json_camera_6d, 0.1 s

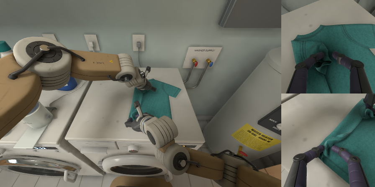R -29 113 523, -36 5 93, 86 -36 35, 17, tips 0 -17 146, 0 16 147. L 46 -34 661, 32 13 94, 87 36 -35, 19, tips 0 18 146, 0 -17 146. Base. Head 3 46. Camera 477, 0 -69 -72
{"right": {"position": [-0.029, 0.113, 0.523], "rotation": [-0.355, -0.930, -0.091, 0.862, -0.364, 0.352], "gripper": 0.017, "thumb": [0.000, -0.017, 0.146], "index": [0.000, 0.016, 0.147]}, "left": {"position": [0.046, -0.034, 0.661], "rotation": [0.382, -0.924, -0.003, 0.867, 0.359, -0.346], "gripper": 0.019, "thumb": [0.000, 0.018, 0.146], "index": [0.000, -0.017, 0.146]}, "base": [0.000, 0.000, 0.000], "head": [0.051, 0.799]}

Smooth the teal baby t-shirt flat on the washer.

{"right": {"position": [-0.027, 0.113, 0.525], "rotation": [-0.356, -0.930, -0.091, 0.863, -0.365, 0.351], "gripper": 0.025, "thumb": [0.000, -0.021, 0.146], "index": [0.000, 0.021, 0.147]}, "left": {"position": [0.049, -0.033, 0.661], "rotation": [0.382, -0.924, -0.004, 0.867, 0.359, -0.346], "gripper": 0.027, "thumb": [0.000, 0.022, 0.146], "index": [0.000, -0.022, 0.147]}, "base": [0.000, 0.000, 0.000], "head": [0.051, 0.799]}
